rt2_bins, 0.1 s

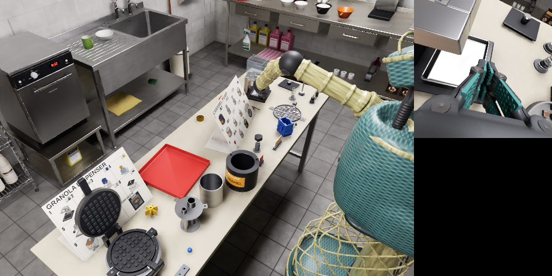R 840 -560 872, 12 -70 -70, -99 -16 -1, 2. Base. Camera 103 1178 2077, 44 -62 -66, -82 -57 -1

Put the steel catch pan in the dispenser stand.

0 129 127 128 128 128 128 227 128 128 128
